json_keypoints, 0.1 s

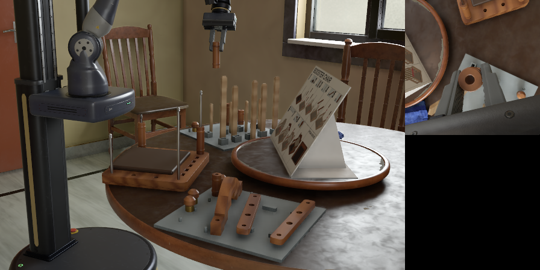R 504 141 346, 8 -45 -89, -99 -17 0, 24. Base. Camera 1184 -1518 535, -39 88 -27, 91 40 1
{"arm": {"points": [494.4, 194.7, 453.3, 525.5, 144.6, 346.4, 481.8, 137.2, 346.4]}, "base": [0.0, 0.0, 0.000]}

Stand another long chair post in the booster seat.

{"arm": {"points": [503.9, 141.3, 459.4, 523.4, 88.9, 352.7, 503.1, 85.4, 352.7]}, "base": [-0.1, -0.2, 0.000]}
